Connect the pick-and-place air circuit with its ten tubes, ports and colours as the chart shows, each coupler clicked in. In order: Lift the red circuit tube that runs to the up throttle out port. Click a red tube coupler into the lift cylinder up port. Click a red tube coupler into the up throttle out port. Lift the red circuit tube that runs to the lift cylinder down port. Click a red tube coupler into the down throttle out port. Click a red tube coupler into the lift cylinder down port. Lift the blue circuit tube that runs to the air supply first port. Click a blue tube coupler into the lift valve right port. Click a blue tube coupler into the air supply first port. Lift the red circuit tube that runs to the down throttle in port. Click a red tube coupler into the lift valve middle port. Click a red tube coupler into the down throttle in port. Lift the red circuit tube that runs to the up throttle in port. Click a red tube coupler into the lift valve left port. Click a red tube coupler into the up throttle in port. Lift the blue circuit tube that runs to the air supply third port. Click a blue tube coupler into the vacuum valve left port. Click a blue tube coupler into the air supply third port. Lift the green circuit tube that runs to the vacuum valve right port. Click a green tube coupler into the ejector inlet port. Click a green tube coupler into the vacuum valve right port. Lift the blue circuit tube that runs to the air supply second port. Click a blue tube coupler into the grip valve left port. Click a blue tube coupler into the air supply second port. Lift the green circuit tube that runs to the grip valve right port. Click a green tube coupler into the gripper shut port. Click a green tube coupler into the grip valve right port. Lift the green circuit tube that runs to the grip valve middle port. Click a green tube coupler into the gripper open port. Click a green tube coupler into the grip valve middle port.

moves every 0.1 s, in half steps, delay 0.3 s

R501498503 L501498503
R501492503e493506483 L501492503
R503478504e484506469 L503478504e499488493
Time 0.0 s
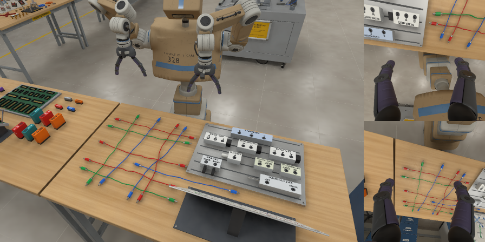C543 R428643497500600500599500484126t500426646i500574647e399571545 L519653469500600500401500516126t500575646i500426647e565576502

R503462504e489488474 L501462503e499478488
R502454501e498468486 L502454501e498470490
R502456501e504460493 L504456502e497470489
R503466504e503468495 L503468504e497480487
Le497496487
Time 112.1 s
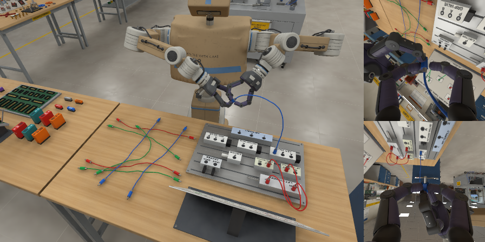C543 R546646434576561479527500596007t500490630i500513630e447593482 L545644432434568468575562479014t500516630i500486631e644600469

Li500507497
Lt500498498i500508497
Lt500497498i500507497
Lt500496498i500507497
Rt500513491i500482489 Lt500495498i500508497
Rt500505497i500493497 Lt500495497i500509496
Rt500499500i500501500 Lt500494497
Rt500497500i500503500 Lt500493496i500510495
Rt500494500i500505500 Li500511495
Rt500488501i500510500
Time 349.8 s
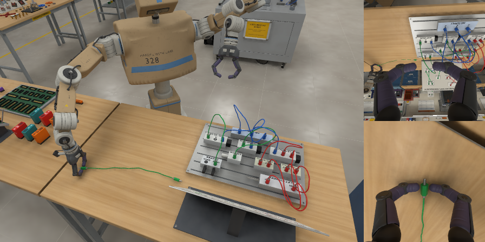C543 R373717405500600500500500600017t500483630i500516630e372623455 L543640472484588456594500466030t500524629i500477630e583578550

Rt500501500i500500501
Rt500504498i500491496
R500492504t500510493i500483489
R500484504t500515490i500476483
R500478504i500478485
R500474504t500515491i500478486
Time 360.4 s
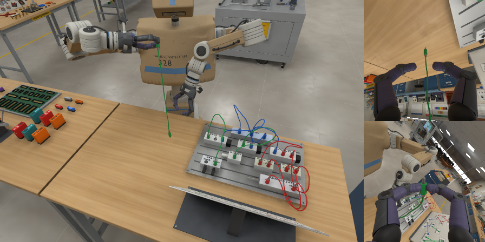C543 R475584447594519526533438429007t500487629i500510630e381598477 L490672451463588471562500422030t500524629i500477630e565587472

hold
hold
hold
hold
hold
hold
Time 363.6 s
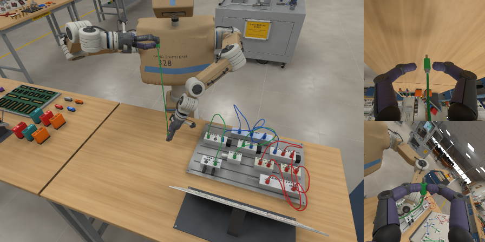C543 R475584447594519526533438429007t500487629i500510630e381598477 L475697439456589507488502401030t500524629i500477630e548610466

hold
hold
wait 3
L497498496t500494500i500505500
L495500493
Li500505500
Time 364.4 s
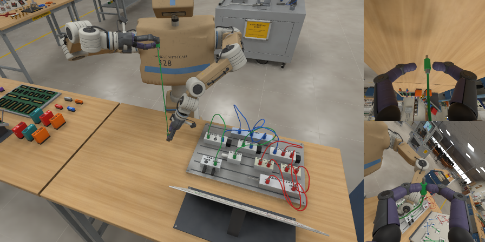C543 R475584447594519526533438429007t500487629i500510630e381598477 L475697439456589507488502401030t500524629i500477630e548610466

L499498502t500498500i500505500
Li500505500
Lt500503500i500505500
Li500505500
Li500505500
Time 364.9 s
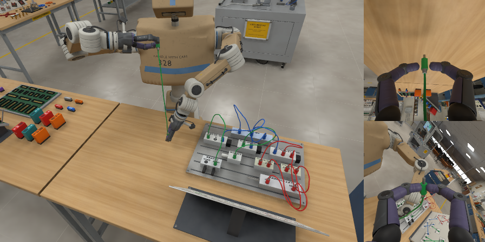C543 R475584447594519526533438429007t500487629i500510630e381598477 L474697438456589507488502401017t500518630i500484630e546610466

Li500505500
Li500505500
Li500505500
Lt500498500i500501500
Lt500491497i500509494
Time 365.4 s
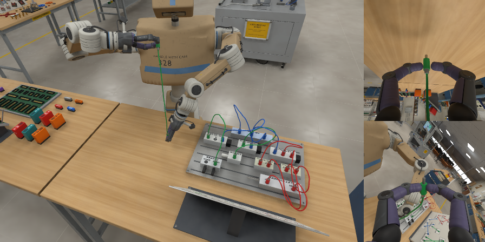C543 R475584447594519526533438429007t500487629i500510630e381598477 L474697438456589507488502401013t500521630i500491630e546610466

Lt500485493i500517487
Lt500482490i500523481
Lt500484491
Lt500483491i500525481
hold
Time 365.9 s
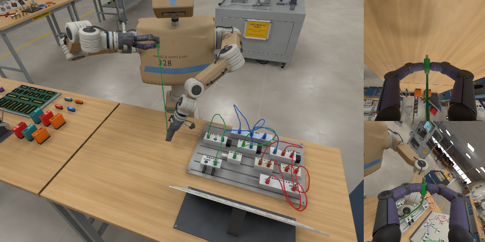C543 R475584447594519526533438429007t500487629i500510630e381598477 L474697438456589507488502401007t500517629i500493630e546610466

hold
hold
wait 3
R503522504 L505472503500494500500
R504546502497498501500 L508444502502484496500e506460505
R505558498483492503500 L512430499504468493500e509448509
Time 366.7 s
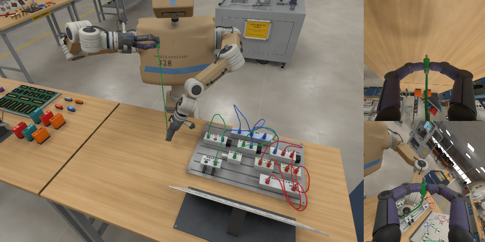C543 R475584447594519526533438429007t500487629i500510630e381598477 L474697438456589507488502401007t500516630i500493631e546610466

R506564496466484505500 L520424497505450489500
R510564494454478506500 L528424494505444489500
R510562494450476506500 L535428493505442491500
R509562491451476508500 L547440488502440492500
R511562492448476509500 L557452482502440492500
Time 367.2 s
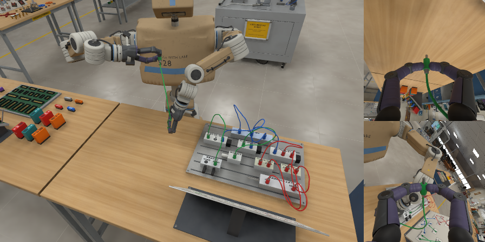C543 R476600446591528531541425448007t500487629i500510630e382599476 L478680436461592496523505403007t500516630i500493631e551597468

R511562492449478508500 L565470479501442494500
R509562491449478508500 L572486478501442494500
R509562491449476508500 L573504477500440496500
R511562492449476508500 L570518477497440496500e519506498
R511562492451476508500 L562538480495442497500e510516494
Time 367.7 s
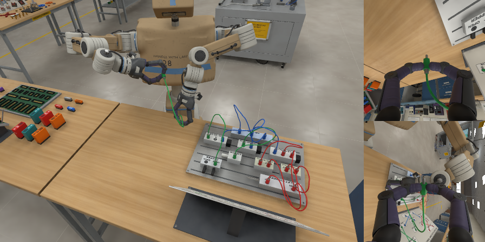C543 R478618443581549532552415498007t500487629i500510630e389591476 L494670430474594479571503430007t500516630i500493631e559590471

R511560492451478508500 L551552484494442499500
R509562491449478508500 L540562483494440499500
R509562491449476508500 L531564475491440500500
R508564493449476508500 L527558460488440501500
R508560493449478508500e517486502 L526546446487442503500
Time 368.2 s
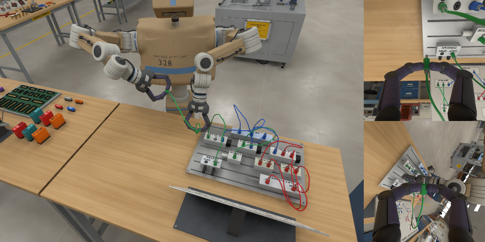C543 R480637439571567522553429547007t500487629i500510630e394586476 L509681424492593466598501478007t500516630i500493631e561596468

R508562493449478508500e517488502 L524534440486446502500
R508564493447476507500 L520524438486454502500
R508564493447476507500e507514490 L515516445490472502500
R507564495450476506500e505520487 L513510457
R506564496456480507500e500532482 L507502477
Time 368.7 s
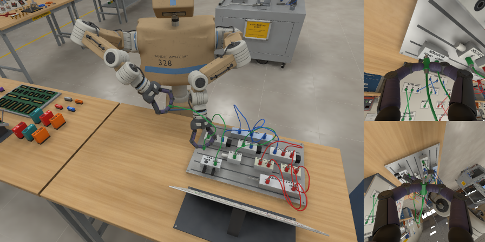C543 R482655436563578502541465584007t500487629i500510630e398583476 L516693409510589456596503529007t500516630i500493631e550608466

R505560498463484506500 L503498495497500501500
R503536499479490502500
R501512503490496502500
hold
hold
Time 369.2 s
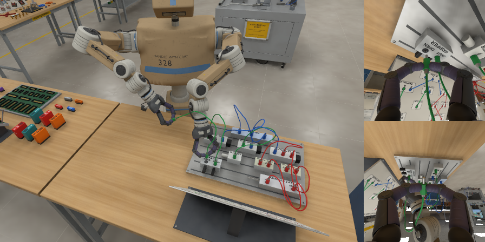C543 R483671433560579485525499597007t500487629i500510630e398590473 L518695402512588455594504533007t500516630i500493631e547611466

hold
hold
R502498501 L500498504
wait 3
L501504503
L499510502501500498500
L499512502
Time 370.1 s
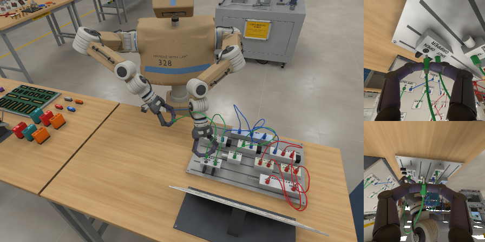C543 R483671433560579484526500597007t500487629i500510630e398590473 L517695402512588455594504533007t500516630i500493631e547611466

L499510502
L502508501
L503506499i500526479
L503506499
L502506501
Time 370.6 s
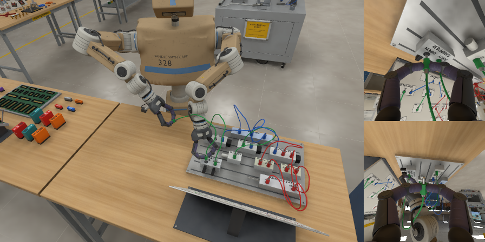C543 R483671433560579484526500597007t500487629i500510630e399590473 L517699402513589455594503533007t500516630i500493631e545614466

L503506504
L502506505
hold
L501504503502500501500
hold
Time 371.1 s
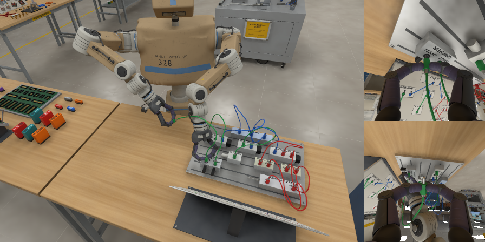C543 R483671433560579484526500597007t500487629i500510630e398590473 L517700402513588455594503533007t500516630i500493631e545615466

hold
hold
L502506505497500501500
L502514505496500500500
L503518504496500500500
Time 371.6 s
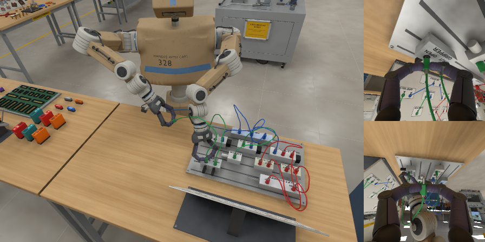C543 R483671433560579484526500597007t500487629i500510630e399590473 L517701401513589456594503533007t500516630i500493631e545616466

L502520501
L502522501i500525480
L502518501
hold
hold
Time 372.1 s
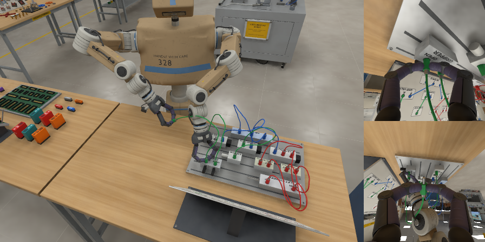C543 R483671434560579484526500597007t500487629i500510630e399590472 L517703401513587453594504533007t500517629i500493630e545618465

L501512503
L503506504
L502502505
L502498505
R501496503
hold
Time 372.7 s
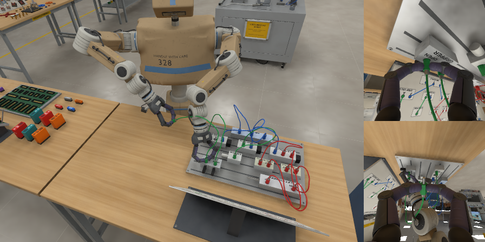C543 R483671433560579484526500597007t500487629i500510630e399590472 L517703401513588453594504533007t500517629i500493630e545617465

hold
Lt500491495i500514491
Lt500500499i500501500
Lt500502500i500498500
Lt500504500i500496500
Lt500509500i500486499
Lt500511501i500484499
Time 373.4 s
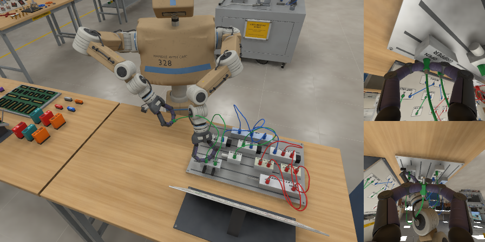C543 R483671433560579484526500597007t500487629i500510630e398590472 L517703401512588453594504533010t500518629i500492631e546617465

L501496503t500504501i500489500
Lt500498500
Lt500496500
hold
hold
